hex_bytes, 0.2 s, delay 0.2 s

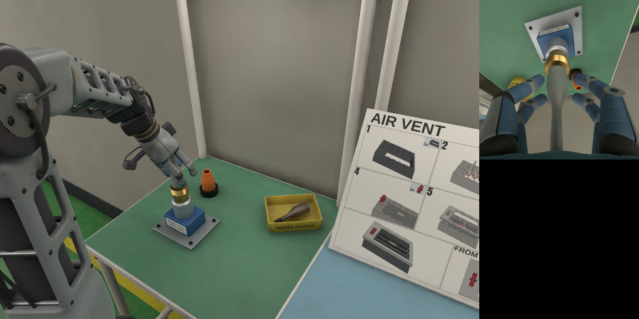R -181 503 713, 28 92 27, -69 0 73, 44, tips 18 -30 146, 18 30 146, -18 30 147, -18 -29 146. Camera 684, -3 55 83, 100 6 0

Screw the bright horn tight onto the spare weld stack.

7E68057FF7DD9B7702A5E800800800800800800800800800800800800
